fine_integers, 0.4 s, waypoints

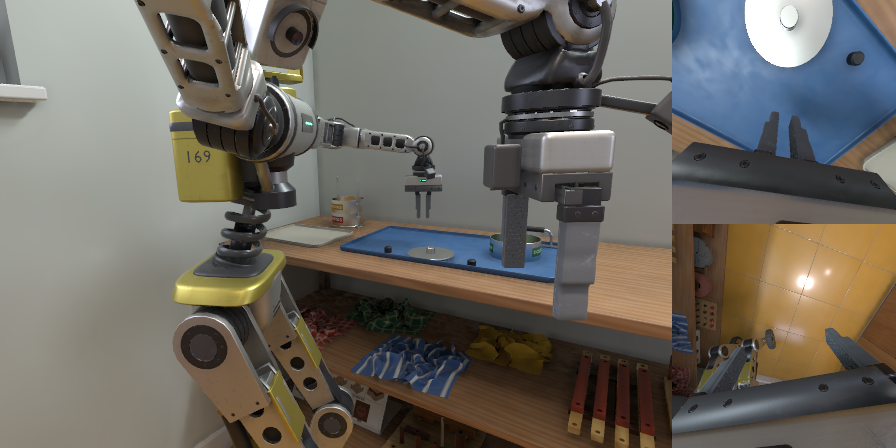R 376 -413 212, 0 0 -100, 0 -100 0, 110. L 381 477 102, 0 0 -100, -99 12 0, 16. Base. Camera 239 -756 332, -10 97 -20, 99 10 -4
37609,-41317,21191,31412,1,-1,11000,38101,47667,10199,-20857,23470,12,1591,0,0,0

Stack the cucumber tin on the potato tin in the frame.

37605,-41321,21196,31416,0,0,11000,50814,39893,8604,-17763,25896,-30,1591,4,-5,-2
